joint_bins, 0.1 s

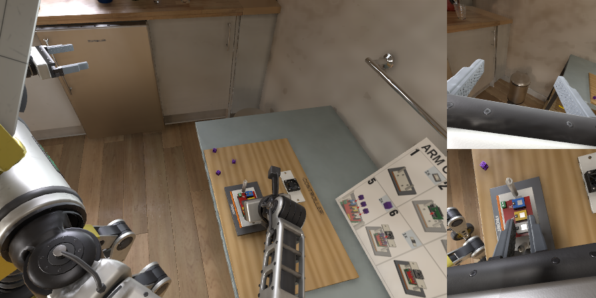R joints 80 77 -92 107 -74 49 -37, 452 -276 78, 31 50 -81, 85 -52 0, 19. L joints -20 23 65 142 -102 64 -18, 339 413 254, 99 -8 -14, -9 -100 -3, 110. Torso joints 343. Base. Camera 112 -441 726, 49 43 -76, 71 -71 5

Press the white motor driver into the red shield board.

128 128 128 128 128 128 128 0 128 128 128 128 128 128 128 255 128 128 128 128
